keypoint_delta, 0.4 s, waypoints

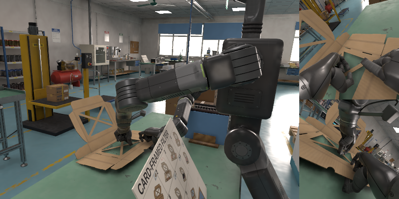R -2 489 1012, -31 92 24, -74 -39 55, 27, tips 16 18 107, 16 76 107, 6 44 74, -10 40 66, -22 39 60. L -89 494 1025, 25 97 2, 42 -9 -90, 2, tips 18 -34 107, 18 -56 108, 7 -44 67, -10 -41 59, -22 -41 54. Base. Camera 502, 1 23 97, 100 -4 0

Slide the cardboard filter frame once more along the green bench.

R496500503502501497496498502t500500500i500500500m500500500r499500500l501500500 L503502499497501498493501506t500501500i500499500m500500499r500500499l500500499 B500500500
